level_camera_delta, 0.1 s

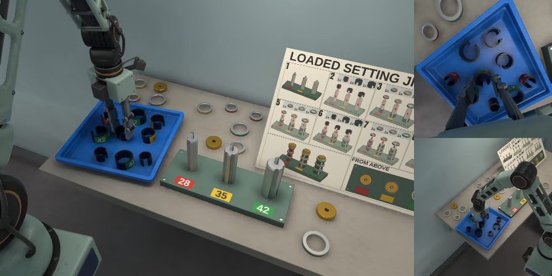R -216 618 670, 1 100 0, 83 0 -55, 38. Base. Camera 653, 2 70 72, 100 -2 0

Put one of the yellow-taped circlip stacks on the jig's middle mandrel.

R501494499500500500462
